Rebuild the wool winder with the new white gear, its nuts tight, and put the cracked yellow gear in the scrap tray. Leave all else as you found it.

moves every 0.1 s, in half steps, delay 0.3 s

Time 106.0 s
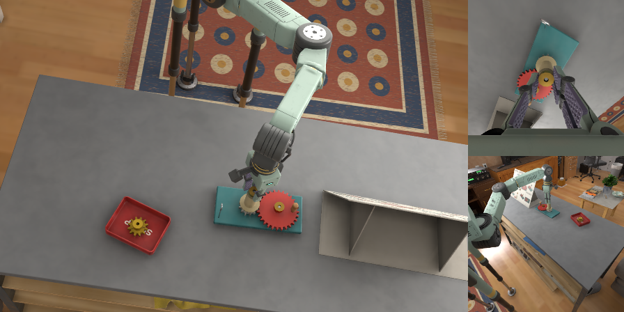C560 R553838411500600500485500599025e585793494

R500502502500626500500
R500502502502626500500
R500502502502624500500
R500502502500624500500
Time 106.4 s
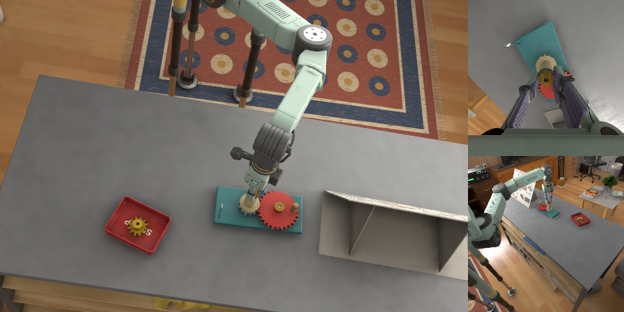C560 R553838411500600500568500573025e585794494

R500500502500616500500
R500500502500574500500
hold
hold
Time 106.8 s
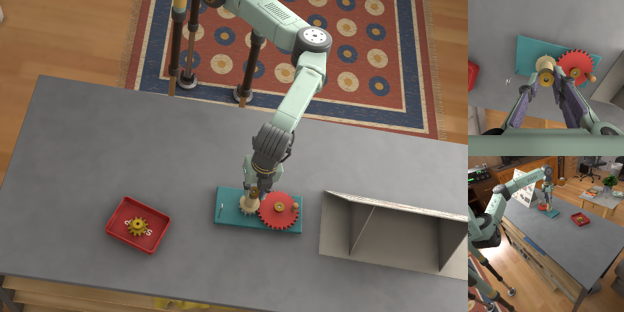C560 R553838411500600500600500494025e585796494

R500500500500500498500
hold
R500500500500500500510
hold
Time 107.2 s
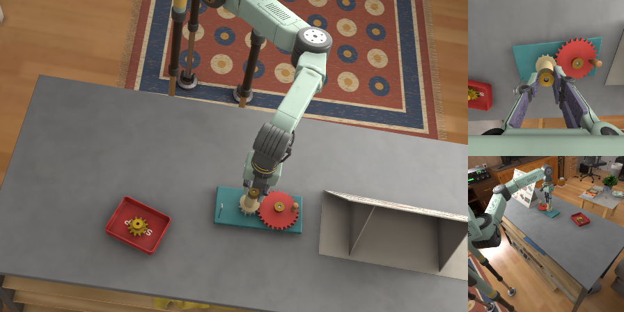C560 R553838412500600500598500482025e585796494

hold
hold
R500500500500492500500
R500500500500454500500
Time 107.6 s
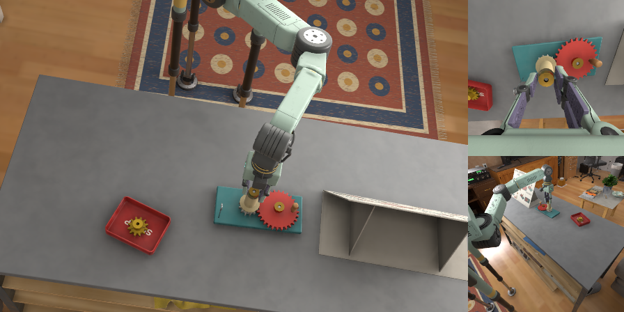C560 R553838412500600500598500481035e585796494

R500500500500412500500
R500500500500390500500e498502498
R500500500500386500500
R500502500500388500500
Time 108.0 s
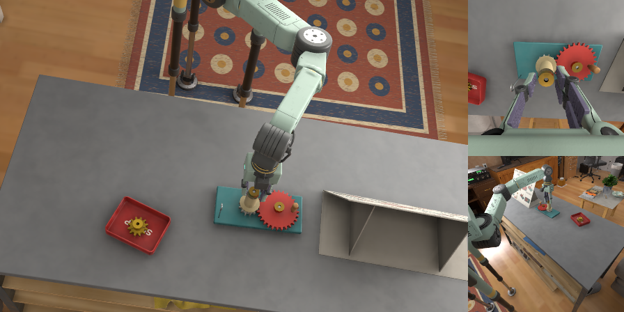C560 R553838412500600500599500513035e585795494

R500500500500388500500
R500500500500386500500
R500500500500386500500
R500500500500386500500
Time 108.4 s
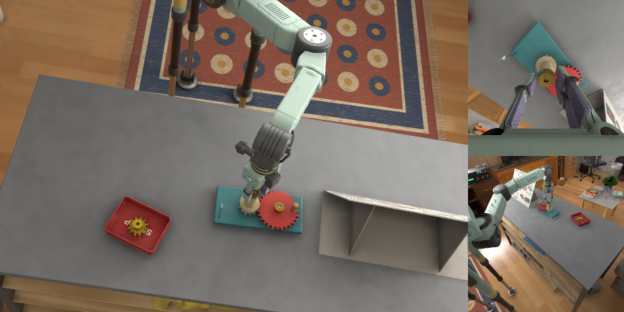C560 R553838412500600500558500582035e585795494

R500500500500386500500
R500500500500386500500
R500500500500386500500
R500500500498384500500
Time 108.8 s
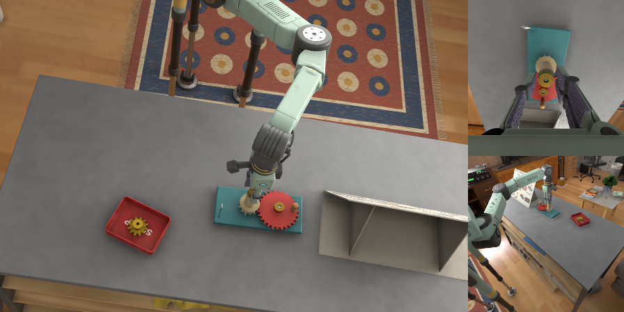C560 R553838412500600500479500598035e585793494

R502500500498384500500
R502498500500386500500
R500500500500386500500
R498500500500388500500
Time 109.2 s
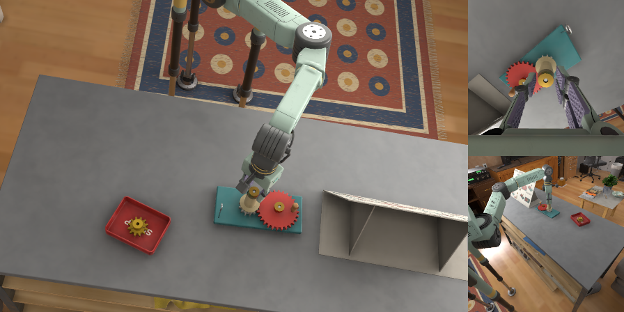C560 R553838412500600500414500551035e585791495

R500500500500386500500
R500500500500384500500
R500500500498386500500e503494505
R500500500498386500500
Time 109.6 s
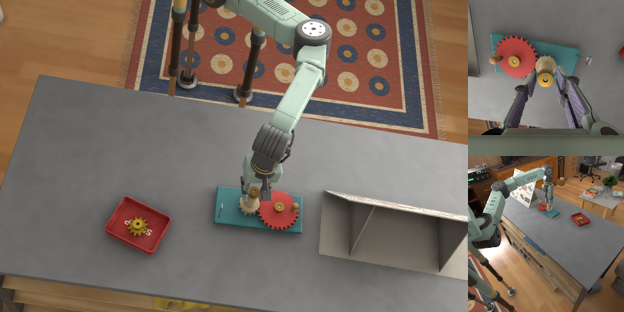C560 R553838412500600500404500471035e584789495

R500500500500384500500
R500500500500386500500
R500500500500394500481
R502498502500432500500
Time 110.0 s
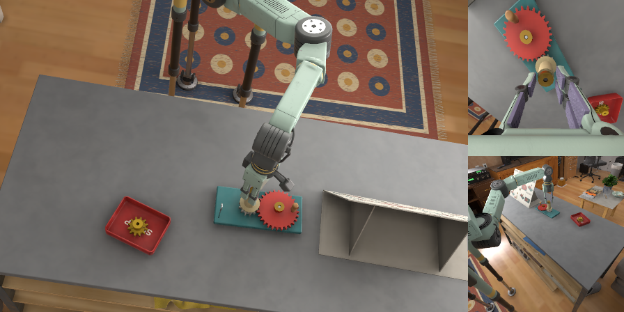C560 R553838411500600500457500410035e584787495

R500500500500472502500
R500500500
hold
hold
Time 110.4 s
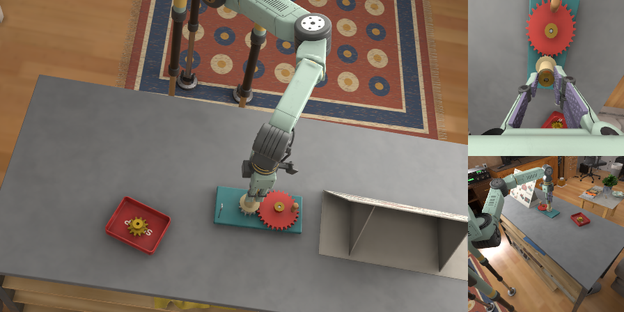C560 R553838412500600500506500400026e584785496

hold
hold
R500500500500508500500
R500500500500548500500
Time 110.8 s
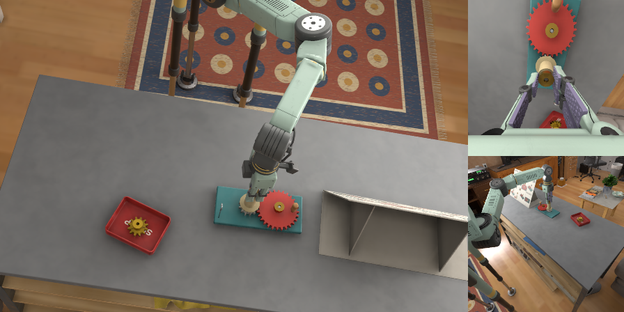C560 R553838412500600500506500400025e584786496

R500500500500590500500
R500500500500614500500
R500500500500616500500
R500500500500618500500
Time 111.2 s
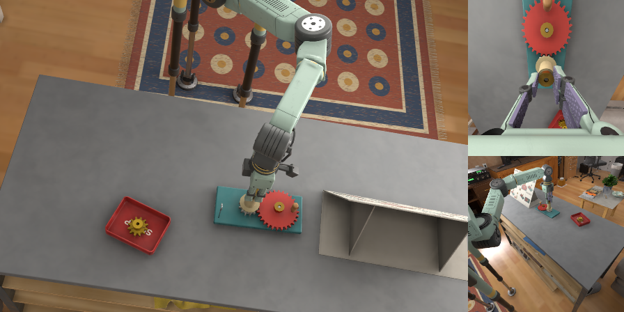C560 R553838412500600500473500404025e584787496

R498500500500618500500
R498500500500618500500
R498500500500620500500
R498500500500616500500
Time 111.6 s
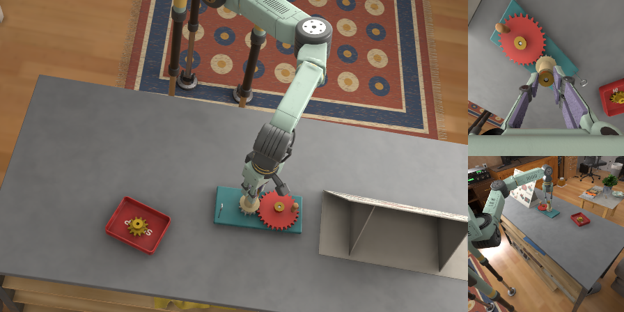C560 R553838412500600500411500455025e585789495

R498500500500616500500
R498500500500620500500
R498500500500618500500
R498500501500616500500
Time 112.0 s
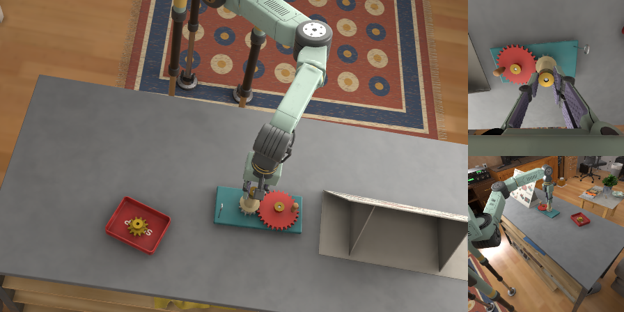C560 R553838412500600500408500538025e585791495

R498500501500620500500
R498500501500620500500
R500500502500618500500
R500500502500618500500
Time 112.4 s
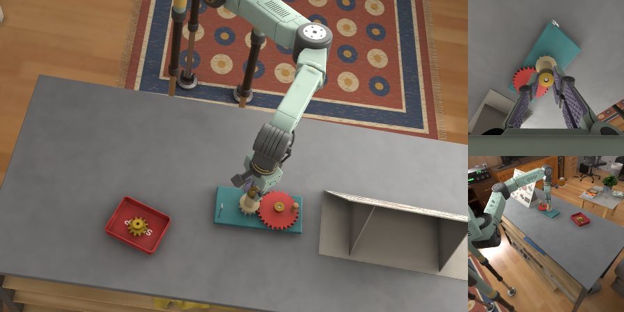C560 R553838411500600500468500595025e585793494

R500500502500620500500
R500500502500618500500
R500500502500610500500
R500500502500572500500
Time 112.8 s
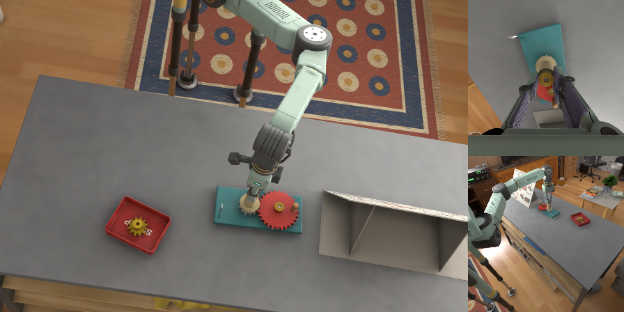C560 R553838411500600500550500587025e585794494

hold
hold
hold
R500500502500520500500
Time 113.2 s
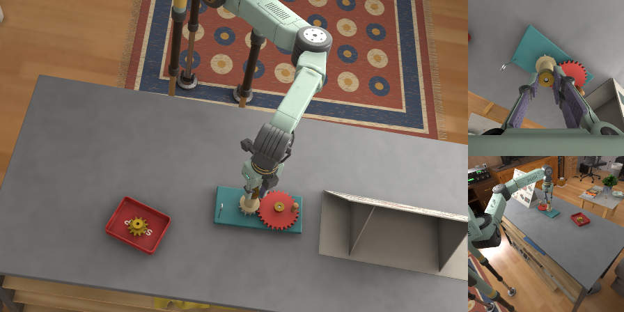C560 R553838411500600500587500550025e585795494

R500500502500540500500
R500500500500548500500
R500500500500548500500
R500500500500550500500
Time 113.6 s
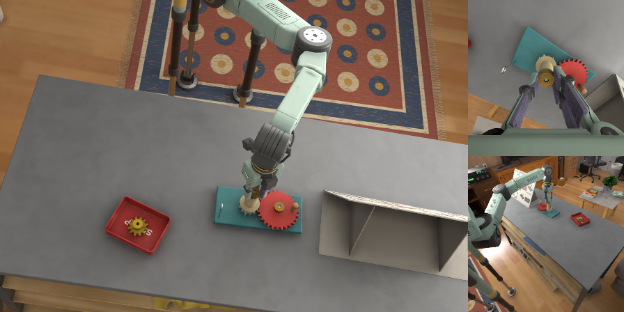C560 R553838412500600500593500537025e585795494

R500500500500550500500
R500498500500550500500
R500498500500546500500
R500498500500530500500
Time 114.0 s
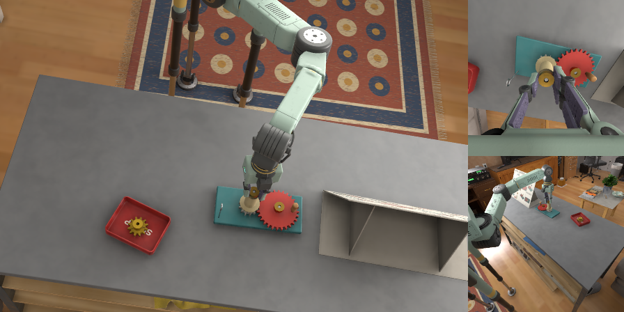C560 R553839412500600500600500504025e585796494

R500498500500514500500
hold
hold
hold
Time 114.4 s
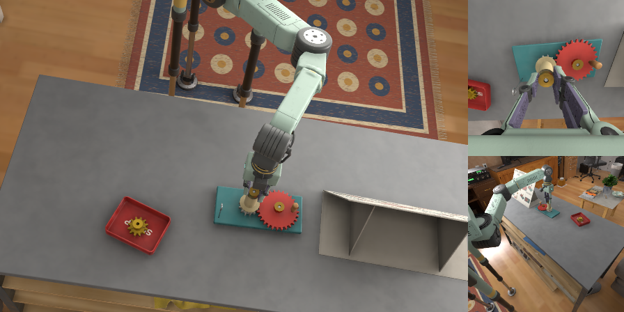C560 R553838412500600500598500483025e585796494

hold
hold
R500496500
hold
hold
R500496500500500500512
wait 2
R500498500
hold
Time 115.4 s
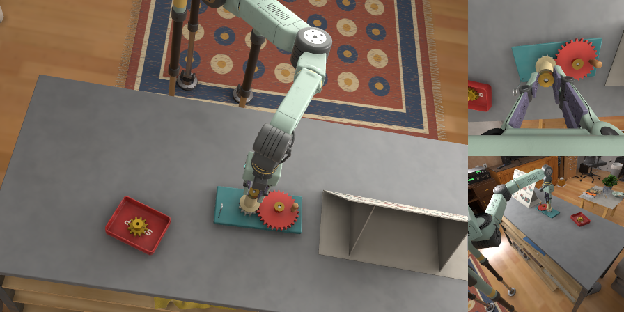C560 R553838412500600500598500482027e585796494

hold
R500488500500500500506
R500464500
R499444506496496499522
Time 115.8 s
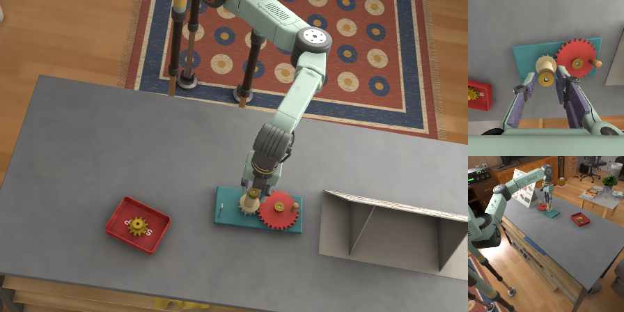C560 R553838412500600500598500482037e585796494

R497438514488490497500e512476517
R497442520482484498500
R497452524478480499500
R496460526476478499500
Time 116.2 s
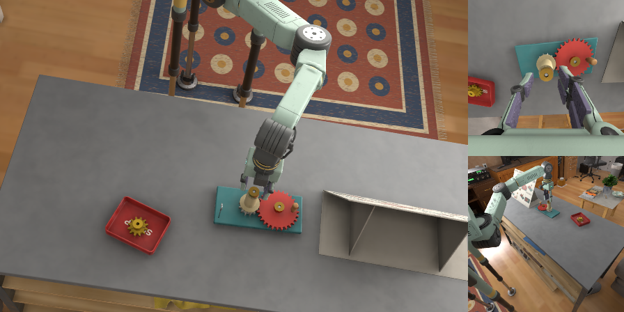C560 R553830412500600498599499484053e586791495

R496464528475478500500
R496464528475478500500
R496466526477480503500
R496476518483484502500
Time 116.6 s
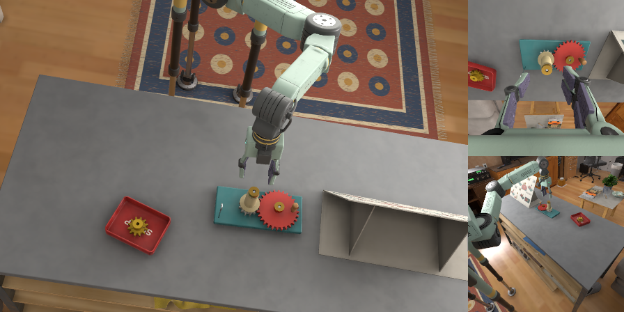C560 R552820417503598482600496498059e593788504

R498490508
hold
R500500500500500500500
hold
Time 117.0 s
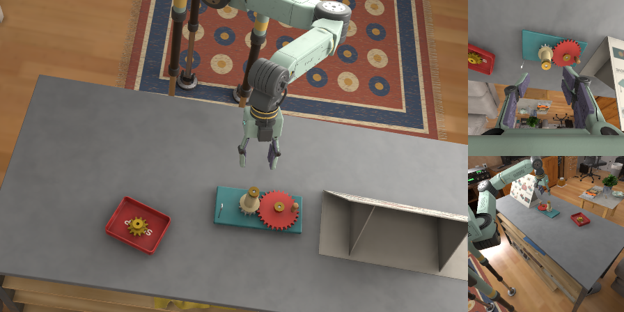C560 R551814422506595468599498512059e598786510

hold
hold
hold
hold
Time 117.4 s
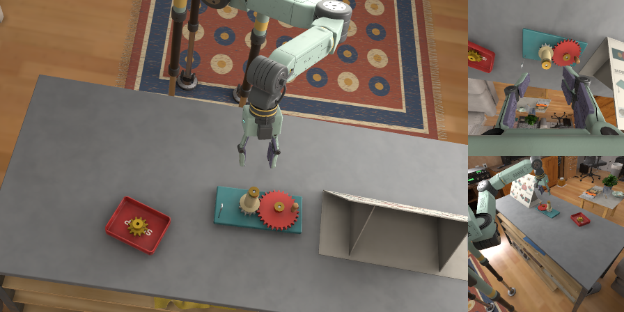C560 R551814422506595468599498512059e598786510

hold
hold
hold
hold
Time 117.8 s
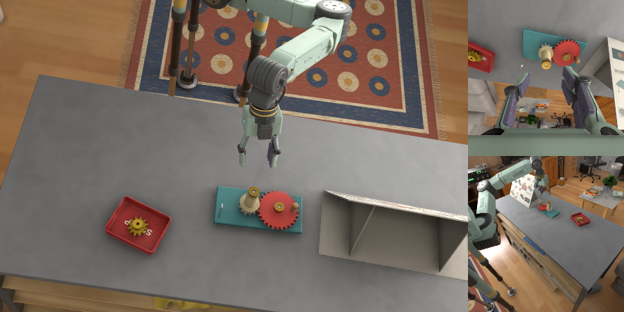C560 R551814422506595468599498512059e598786510

hold
hold
hold
hold
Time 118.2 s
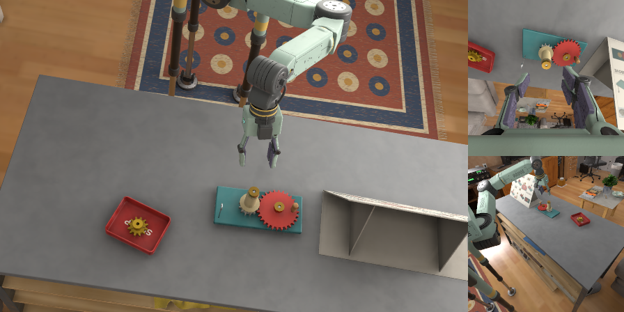C560 R551814422506595468599498512059e598786510

done
